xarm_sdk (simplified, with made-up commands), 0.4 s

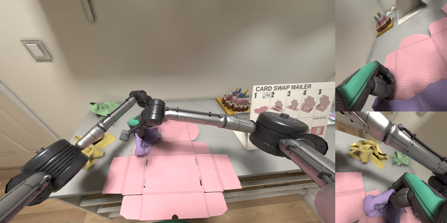R 464 81 74, 1 0 -100, 71 71 1, 0, tips 14 44 122, 22 50 126, 4 47 125, -12 47 121, -28 85 110. L 613 -27 16, 1 -1 -100, -40 92 -1, 0, tips 11 -42 122, 21 -54 124, 4 -56 124, -13 -57 122, -28 -59 109. Base. Head -6 33. Camera 147 -9 490, 75 -8 -66, -10 -99 1
right.set_servo_cartesian([464.1, 80.9, 74.3, 179.7, 0.6, 134.9])
right.set_gripper_position(0)
right.move_thumb(14.5, 44.1, 122.2)
right.move_index(22.3, 50.4, 125.7)
right.move_middle(3.5, 47.2, 125.3)
right.move_ring(-12.4, 47.4, 121.3)
right.move_little(-27.5, 84.5, 109.8)
left.set_servo_cartesian([612.5, -27.4, 16.0, -179.4, 0.2, -156.2])
left.set_gripper_position(0)
left.move_thumb(10.7, -42.0, 122.5)
left.move_index(20.7, -53.6, 123.8)
left.move_middle(4.2, -55.6, 124.2)
left.move_ring(-12.9, -57.2, 122.0)
left.move_little(-27.8, -59.3, 108.8)
base.move(0.0, 0.0, 0.0)
head.move(-5.8, 33.2)

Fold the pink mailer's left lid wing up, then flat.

right.set_servo_cartesian([465.9, 81.1, 73.2, 179.8, 0.5, 134.9])
right.move_thumb(21.0, 78.2, 101.1)
right.move_index(17.9, 24.8, 112.3)
right.move_middle(5.2, 35.1, 117.8)
right.move_ring(-12.4, 48.1, 121.1)
right.move_little(-27.5, 85.1, 109.7)
left.set_servo_cartesian([613.0, -22.7, 3.4, -180.4, 0.3, -156.1])
left.set_gripper_position(224)
left.move_thumb(22.9, -23.5, 127.2)
left.move_index(21.0, -67.3, 127.8)
left.move_middle(3.9, -61.0, 127.8)
left.move_little(-28.4, -59.7, 108.8)
head.move(-5.7, 33.2)
